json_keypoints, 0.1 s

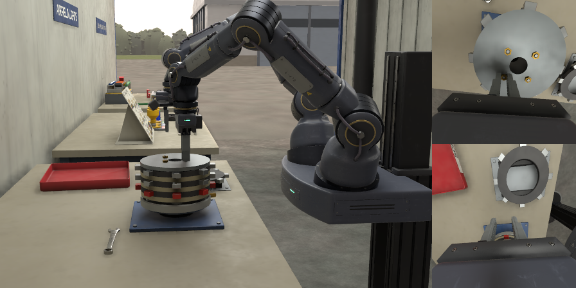R 488 -297 1039, 0 0 -100, -100 0 0, 33. L 462 -17 1002, 0 0 -100, 5 -100 0, 12. Base. Camera 520 1378 1289, -10 -98 -18, -99 10 0
{"right": {"points": [488.5, -297.2, 1158.5, 514.9, -296.6, 1038.5, 461.8, -296.6, 1038.6]}, "left": {"points": [462.0, -17.0, 1122.0, 462.6, -32.7, 1001.9, 461.0, -0.3, 1002.1]}, "base": [0.0, 0.0, 0.000]}

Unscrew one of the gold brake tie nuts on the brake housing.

{"right": {"points": [488.6, -297.5, 1158.5, 514.9, -297.0, 1038.4, 461.8, -296.9, 1038.5]}, "left": {"points": [462.4, -16.9, 1121.4, 469.0, -28.6, 1001.3, 454.7, -4.3, 1001.4]}, "base": [-0.2, -0.2, 0.000]}
